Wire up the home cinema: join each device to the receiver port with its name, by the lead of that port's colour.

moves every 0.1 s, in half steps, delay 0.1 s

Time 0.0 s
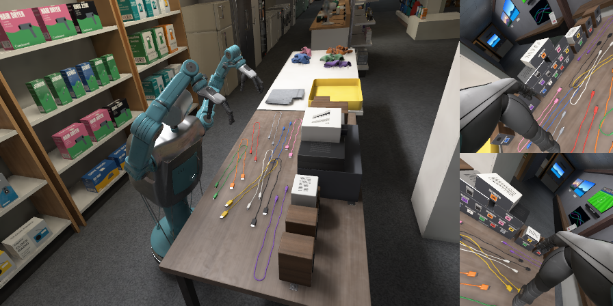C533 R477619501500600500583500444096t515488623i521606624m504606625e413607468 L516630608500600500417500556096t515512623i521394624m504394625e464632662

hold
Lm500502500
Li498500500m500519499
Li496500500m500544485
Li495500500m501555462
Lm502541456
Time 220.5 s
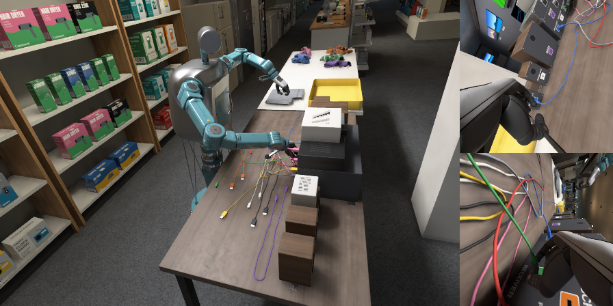C533 R568703536560578483528500596001t518535607i518557609m507545562e467644509 L574672685520596519432500573009t518470606i518436608m507457574e509614753

R504498500
hold
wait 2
R506498500
R510498499
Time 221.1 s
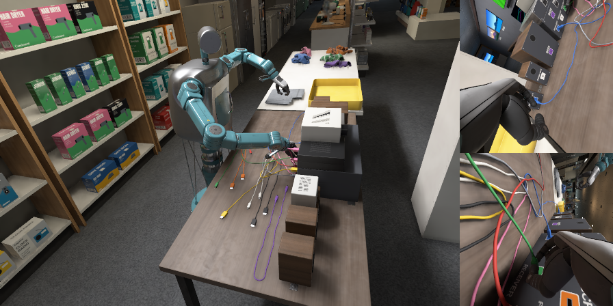C533 R568703535560579483528500596001t518535607i518557609m507545562e467644509 L575672685520596519432500573009t518470606i518436608m507457574e509614753

R512500497
R514500497
R514500497
R514500497
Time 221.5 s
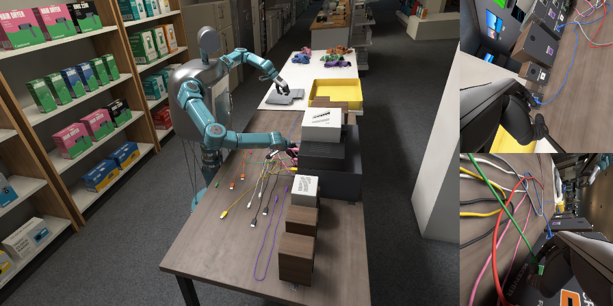C533 R569703535560579483528500596001t518535607i518557609m507545562e468644510 L574672685520596519432500573009t518470606i518436608m507457574e509614753

R516500497
R516500495
R518500495
Rt504527479i507473478
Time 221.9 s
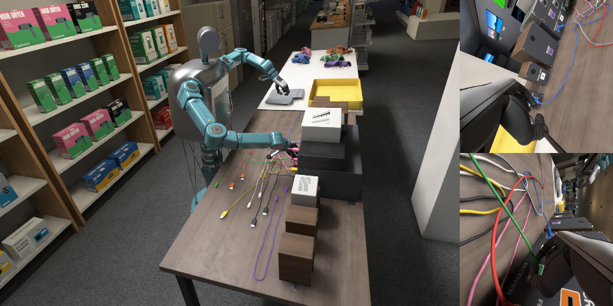C533 R569703535559579483527500596001t518535607i518557608m507545562e469645510 L574672685521596519432500573009t518470606i518436608m507457574e509614753

hold
hold
R510502497
R504502500
R500502502
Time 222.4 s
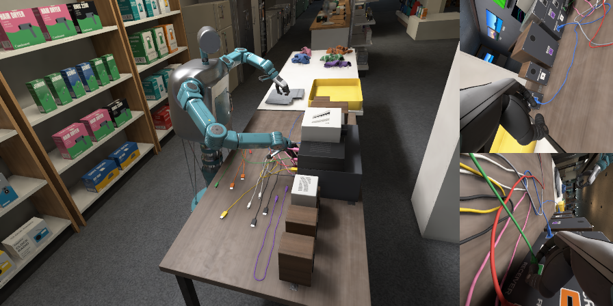C533 R569703535560578483527500596001t519535606i519557608m507545562e469645510 L574672685520596519432500573009t518470606i518436608m507457574e509614753

R496502502e498492494
R496502502
R496502502
hold
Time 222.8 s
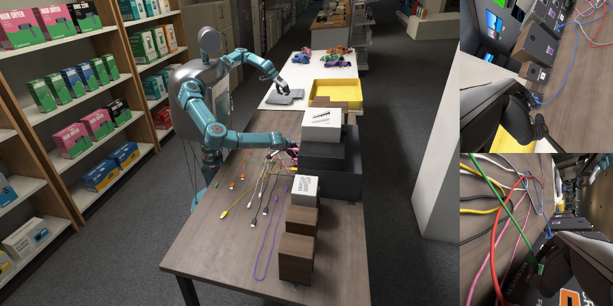C533 R569703535560578483528500596001t519535607i518557609m507545562e469643509 L575672685520596519432500573009t518470606i518436608m507457574e509614753

hold
Rt501516490i503485490
R494502502t500500499i500499500
Rt500499500i500501500
R496500502t500498500i499502500
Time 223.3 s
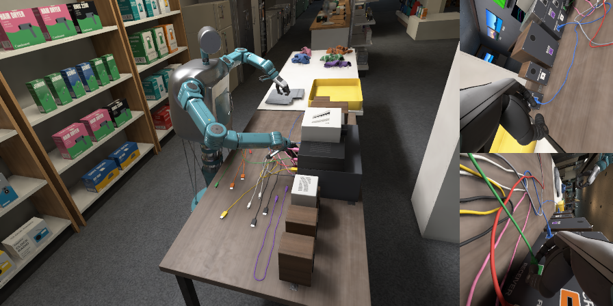C533 R569703535560578483528500596002t519534607i519557609m507545562e469643509 L575672685520596519432500573009t518470606i518436608m507457574e509614753

Rt501498500i500502500
R496496502t501497499i500503499
R484480505t499492499i499508499m500499504
R470456506500502500500t498494500m500498507
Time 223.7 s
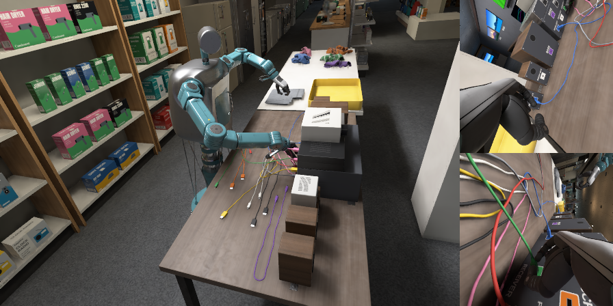C533 R568702536560578483528500596007t519531607i518560609m507545562e468643509 L575672685520596519432500573009t518470606i518436608m507457574e509614753

R460426501500512500500t498498500m500499508
R455404496500522500500i500501500m500499507
R457392485500530500500m500500505
R460388473500534502500
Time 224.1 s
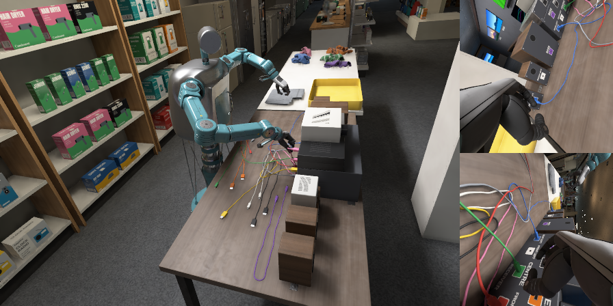C533 R559685535558578476538500593013t517527607i517566608m507543572e460634502 L575672685520596519432500573009t518470606i518436608m507457574e509614753

R456396455502540502500
R447412440502544500500
R436438425500548500500
R427462414500550500500m500500501
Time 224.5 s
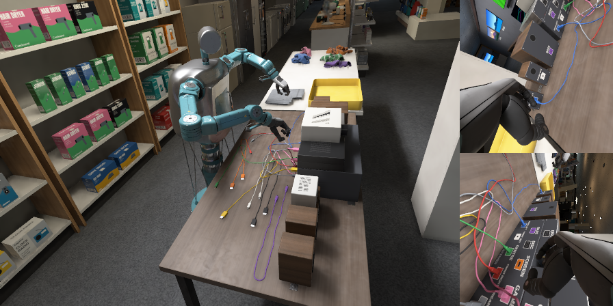C533 R548665524548578460564500577012t517527606i517566608m507543574e447624497 L575672685520596519432500573009t518470606i518436608m507457574e509614753

R422484408500550500500
R420496406500552500500
R420502406500552500500
R420506406500552500500
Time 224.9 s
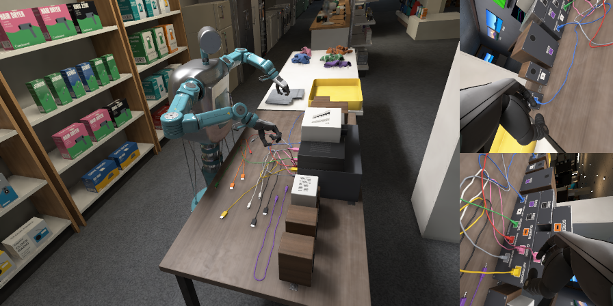C533 R531661503530578445588500548012t517528606i517566608m507543574e430618496 L575672685520596519432500573009t518470606i518436608m507457574e509614753

R420512408500552500500
R422522408500552502500
R427542414500550502500
R433564421500548500500
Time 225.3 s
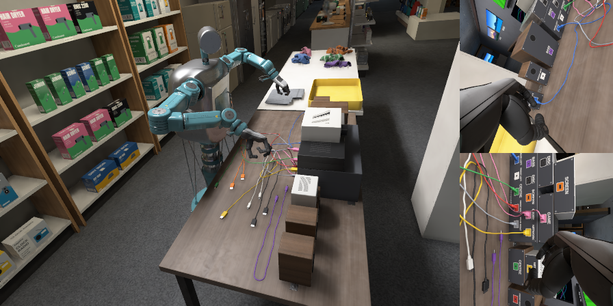C533 R513665483507578438599500511012t517528606i517566608m507543574e417613498 L575672685520596519432500573009t518470606i518436608m507457574e509614753

R445584436500544500500
R458600451500540500500
R469608464498536500500
R476606472498530500500
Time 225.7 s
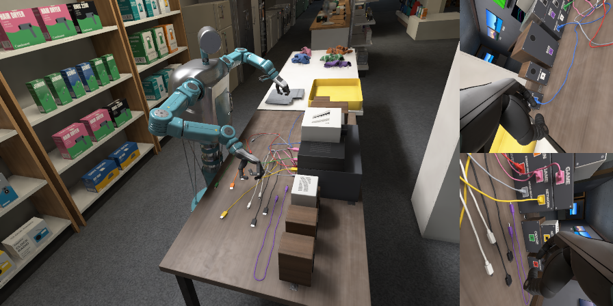C533 R502684470488578439598500480012t517528606i517566608m507543574e417615498 L575672685520596519432500573009t518470606i518436608m507457574e509614753

R482586479500522500500
R487562485500514500500
R493532493
R498510500
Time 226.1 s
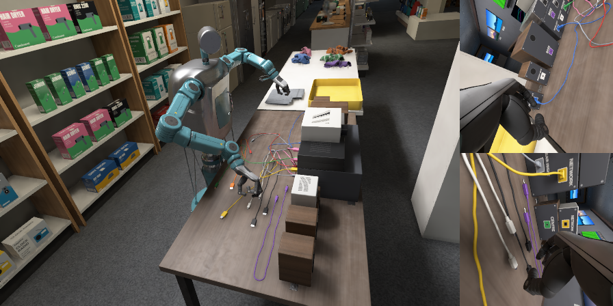C533 R498700466479578441594500466012t517528606i517566608m507543574e423622497 L575672685520596519432500573009t518470606i518436608m507457574e509614753

hold
hold
hold
R500518500t500498500i500502500
R498536500500496500500e514508499
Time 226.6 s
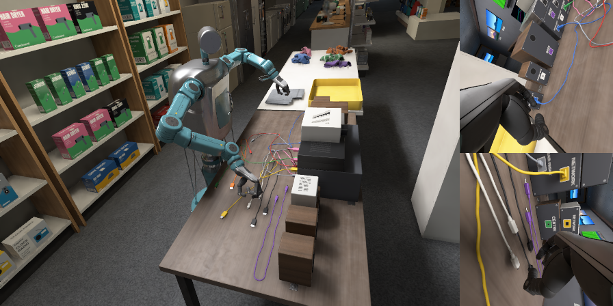C533 R498701466479578441594500466012t517528606i517566608m507543574e424623497 L575672685520596519432500573009t518470606i518436608m507457574e509614753

R498546500
R500542500500496500500
R498538502
R500528502
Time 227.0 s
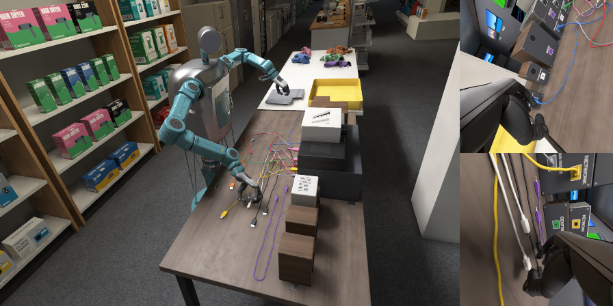C533 R497709466480578440595500468015t517526606i517568608m507543574e427626497 L575672685520596519432500573009t518470606i518436608m507457574e509613753

R500516500
hold
hold
Rt500503500i500497500
R500500498t500505500i500495500
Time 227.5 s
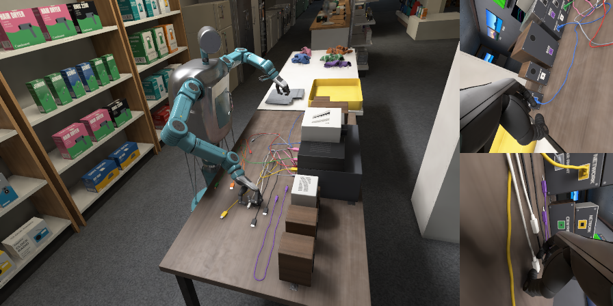C533 R497713466480578440595500469015t517526606i517568608m507543574e428628497 L575672685520596519432500573009t518470606i518436608m507457574e509613753

Ri500495500
Ri501495500
Ri501495500
Rt501502500i501495500
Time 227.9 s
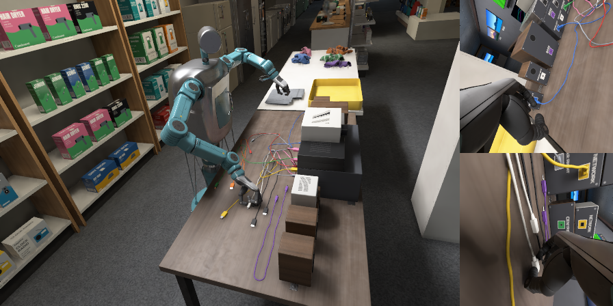C533 R497713466480578440595500469008t517530607i518563608m507543574e428627497 L575672685520596519432500573009t518470606i518436608m507457574e509613753

Rt500502500i500495500
R498496500t500503500i500495500
R500472500t500504500i501495500
R502444500500498500500t501504497i501495497m500500499
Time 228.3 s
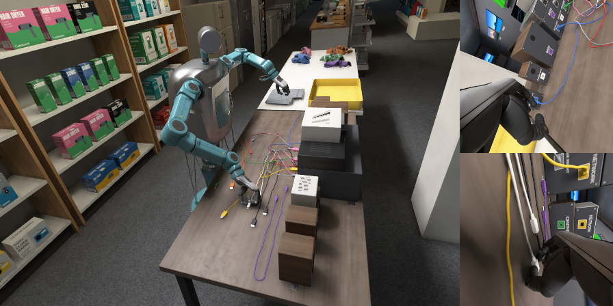C533 R497713466480578440595500469003t518533607i518557608m507543574e428627497 L575672685520596519432500573009t518470606i518436608m507457574e509613753

R505418508500490500500t502515491i503486490m500500497
R509400513500484500500t503524483i505478481
R514394519500478500500t504527481i506476479m500500497
R518394525500476500500t504528480i506474478m500500497
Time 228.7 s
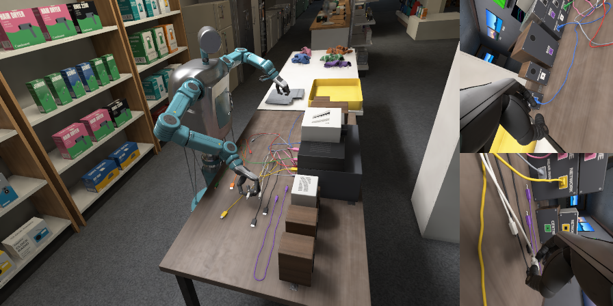C533 R498696467484578439597500475001t518534606i519556608m507544572e421619498 L575672685520596519432500573009t518470606i518436608m507457574e509613753

R521398532500474500500m500500497
R525402540500472500500t503528479m500500497
R536416553500470500500m500500497
R545430565500468502500
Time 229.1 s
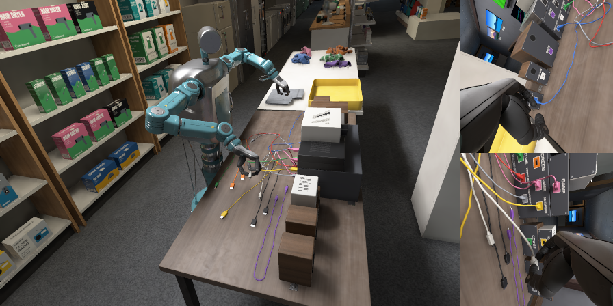C533 R503674474496578437600500494001t519534607i519557609m507544569e413612500 L575672685520596519432500573009t518470606i518436608m507457574e509613753

R553450578502466502500m500500497
R557468586502464500500
R559484589500464498500
R562492591500464500500m500501498
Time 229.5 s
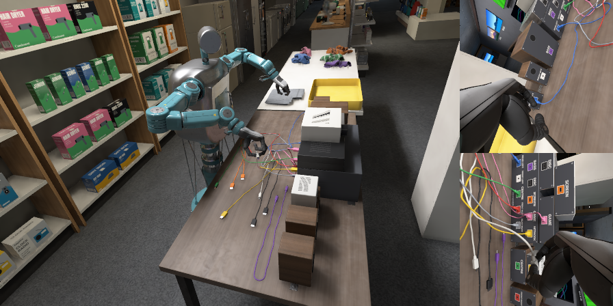C533 R514663490512578439598501519001t519535607i519557609m507544565e416612498 L575672685520596519432500573009t518470606i518436608m507457574e509613753

R562496591500462500500
R562496591500462500500e559522489
R560498591500462500500
R560498591502462500500
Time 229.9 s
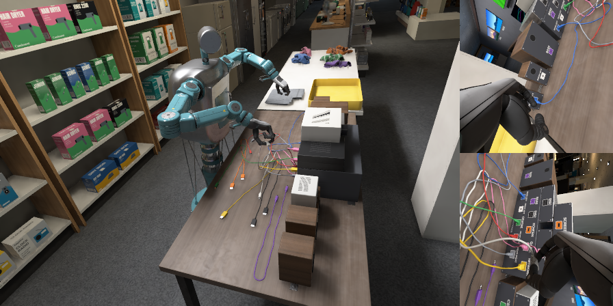C533 R528661510528578444589501545001t519535607i519557609m507545563e428618496 L575672685520596519432500573009t518470606i518436608m507457574e509614753

R560498591502464500500
R562496591500464498500
R562502591500464498500
R559510589502466500500e582516515
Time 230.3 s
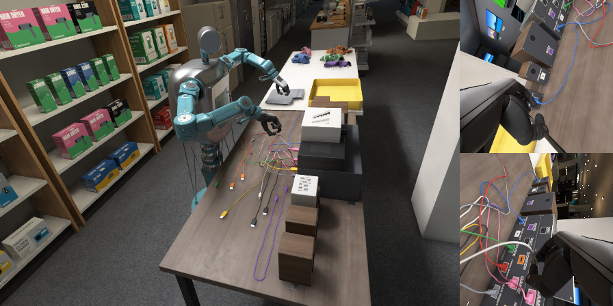C533 R542661531542578454574500568001t519535607i519557609m507545563e445623496 L575672685520596519432500573009t518470606i518436608m507457574e509614753

R557526588502468500500
R553544582500468500500
R546564570500470500500
R539578559500474500500
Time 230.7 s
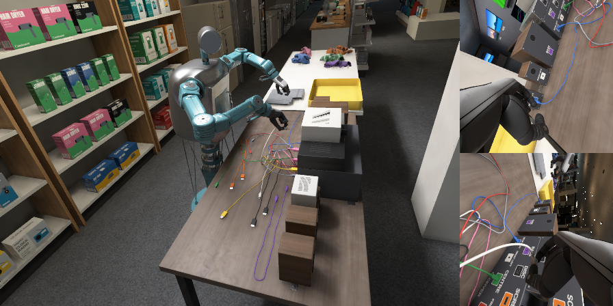C533 R554666550552578466555500584001t519535607i519557609m507545563e461628501 L575672685520596519432500573009t518470606i518436608m507457574e509614753

R530590548502476498500
R523594538502480498500
R516580527500484500500
R512558519500490500500
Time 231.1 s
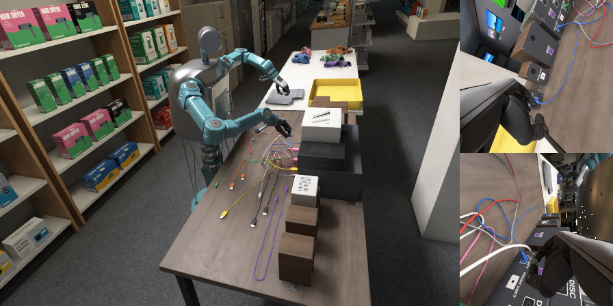C533 R561685561558578476539500592001t519535607i519557609m507545563e470637507 L575672685520596519432500573009t518470606i518436608m507457574e509614753

R507530511500494500500
R500510504500498500500
R500500500
hold
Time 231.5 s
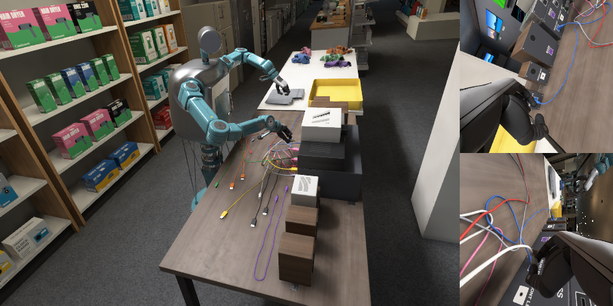C533 R563693564559578479534500594001t519535607i519557609m507545563e472640510 L575672685520596519432500573009t518470606i518436608m507457574e509614753

hold
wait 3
R507506489
R514514477500496502500
R520520470502494504500
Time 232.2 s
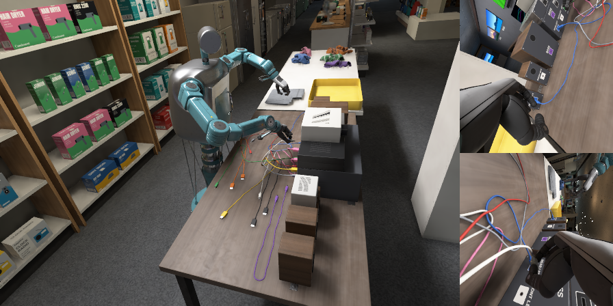C533 R563693563559578479534500594001t519535607i519557609m507545563e472640510 L575672685520596519432500573009t518470606i518436608m507457574e509614753

R521522468502494504500
R522524470500494502500e518484505
R520526474
R517526483500498502500
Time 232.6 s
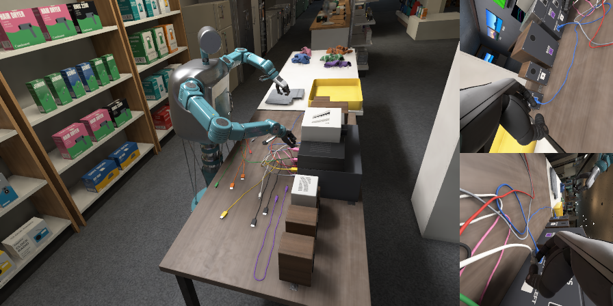C533 R568698557558580482530500595001t519535607i519557609m507545563e475637510 L575672685520596519432500573009t518470606i518436608m507457574e509614753

R513522491502498502500
R514514495
R514506495
R512502495
